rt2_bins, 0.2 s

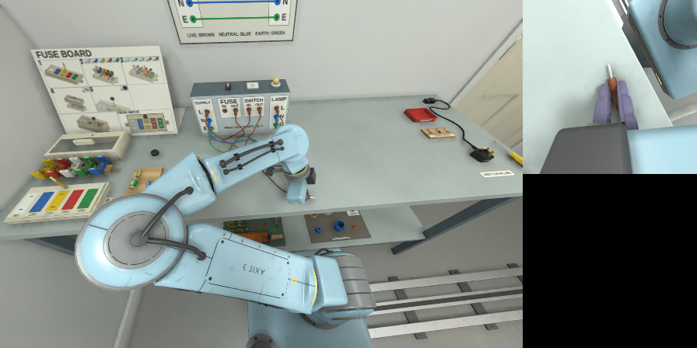R 300 20 865, -14 -37 -92, -93 36 0, 10. Camera 15 178 1330, 62 -5 -78, -9 -100 0

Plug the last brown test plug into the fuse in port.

0 129 128 134 128 128 128 254
